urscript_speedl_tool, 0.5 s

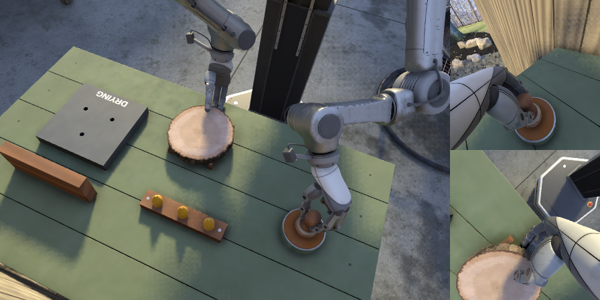R -17 750 613, -18 52 -83, 11 85 51, 48, tips 13 17 134, 24 85 135, 6 78 133, -11 85 130. L 227 713 264, -24 94 -23, -69 0 72, 17, tips 16 -33 134, 25 -65 135, 7 -67 135, -11 -47 60. Base. Camera 791, 4 85 53, 100 -4 0

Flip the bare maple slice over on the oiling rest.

speedl(in_tool([0.000, 0.000, -0.096, 0.00, 0.00, 0.00]), a=5) # right
rq_move(119) # right
set_thumb([0.001, 0.002, 0.000]) # right
set_index([0.000, 0.000, 0.000]) # right
set_middle([0.001, 0.011, 0.003]) # right
set_ring([0.000, -0.002, 0.000]) # right
speedl(in_tool([0.000, 0.000, 0.000, 0.00, 0.00, 0.00]), a=5) # left
rq_move(251) # left
set_thumb([0.000, 0.000, 0.000]) # left
set_index([0.000, 0.000, 0.000]) # left
set_middle([0.000, 0.000, 0.000]) # left
set_ring([0.000, 0.000, 0.000]) # left
set_base([0.000, 0.000, 0.000])
